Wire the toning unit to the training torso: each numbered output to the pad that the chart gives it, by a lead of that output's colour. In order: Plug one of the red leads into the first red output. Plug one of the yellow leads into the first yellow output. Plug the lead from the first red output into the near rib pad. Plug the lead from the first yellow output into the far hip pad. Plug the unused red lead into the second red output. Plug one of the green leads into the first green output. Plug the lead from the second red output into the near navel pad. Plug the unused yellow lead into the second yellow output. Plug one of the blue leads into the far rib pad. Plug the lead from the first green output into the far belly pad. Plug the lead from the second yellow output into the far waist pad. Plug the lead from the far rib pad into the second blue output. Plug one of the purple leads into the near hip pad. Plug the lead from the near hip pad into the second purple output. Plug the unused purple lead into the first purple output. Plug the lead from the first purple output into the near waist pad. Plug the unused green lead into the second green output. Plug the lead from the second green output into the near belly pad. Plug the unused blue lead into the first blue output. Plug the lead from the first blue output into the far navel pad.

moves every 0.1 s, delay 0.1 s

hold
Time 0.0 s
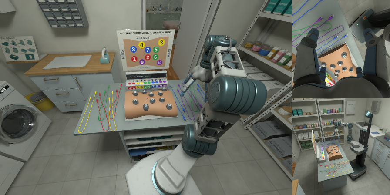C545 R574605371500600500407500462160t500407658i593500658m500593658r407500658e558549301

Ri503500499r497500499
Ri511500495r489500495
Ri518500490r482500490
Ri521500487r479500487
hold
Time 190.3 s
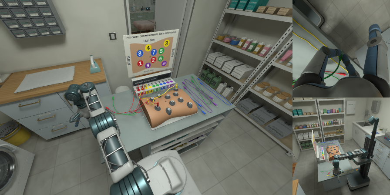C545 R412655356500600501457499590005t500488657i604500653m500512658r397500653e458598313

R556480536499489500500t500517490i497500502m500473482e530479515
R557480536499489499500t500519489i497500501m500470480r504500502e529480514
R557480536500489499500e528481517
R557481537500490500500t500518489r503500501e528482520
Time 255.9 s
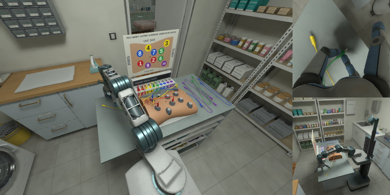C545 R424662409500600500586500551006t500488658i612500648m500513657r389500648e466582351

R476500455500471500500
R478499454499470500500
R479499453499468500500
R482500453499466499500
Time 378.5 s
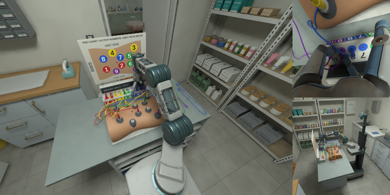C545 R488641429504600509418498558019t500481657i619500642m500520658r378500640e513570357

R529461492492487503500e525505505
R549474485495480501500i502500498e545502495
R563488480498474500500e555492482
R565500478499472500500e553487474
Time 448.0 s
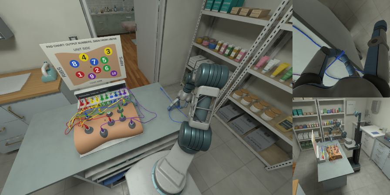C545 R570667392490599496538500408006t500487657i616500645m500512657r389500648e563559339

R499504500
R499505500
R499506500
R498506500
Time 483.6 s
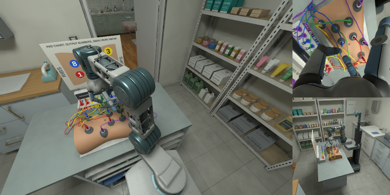C545 R442612359500600500426500432019t500481657i624500639m500519657r376500639e496549309

R560500509500510500500
R563500509500511500500
R565500509500510500500e526502483
R565500509500510499500
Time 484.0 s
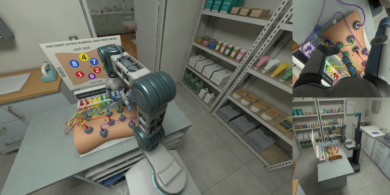C545 R466612363499600500418500443019t500481657i624500639m500519657r376500639e509549302

R564500509500511499500
R564500510499511499500
R565500510499511500500
R564500510500511500500
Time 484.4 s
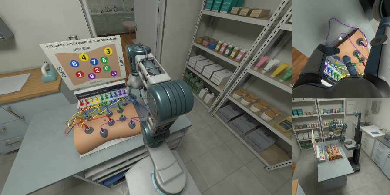C545 R494612367500600500410500457019t500481657i624500639m500519657r376500639e516550297

R564500510500510499500
R563499510500510499500
R560499509500510499500
R550500507500508499500
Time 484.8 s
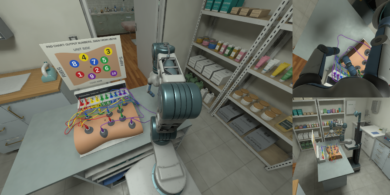C545 R522612371500600500404500471019t500481657i624500639m500519657r376500639e522550299

R536500506500506500500
R518500504
hold
hold
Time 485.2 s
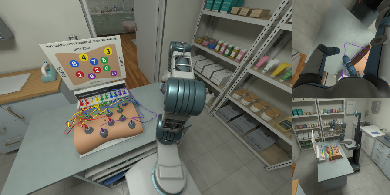C545 R535612373499600500402499478019t500481657i624500639m500519657r376500639e524550301

R499500500
hold
hold
hold
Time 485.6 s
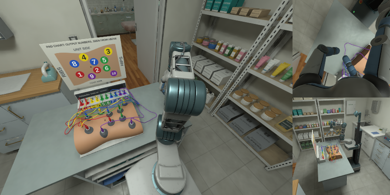C545 R535612373500600500402500478019t500481657i624500639m500519657r376500639e524550301

hold
hold
hold
hold
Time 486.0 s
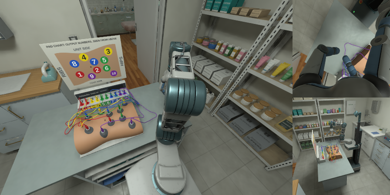C545 R535612373500600500402500478019t500481657i624500639m500519657r376500639e524550301

hold
hold
hold
hold
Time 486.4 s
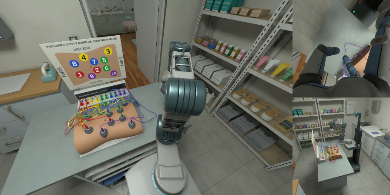C545 R535612373500600500402500478019t500481657i624500639m500519657r376500639e524550301

done
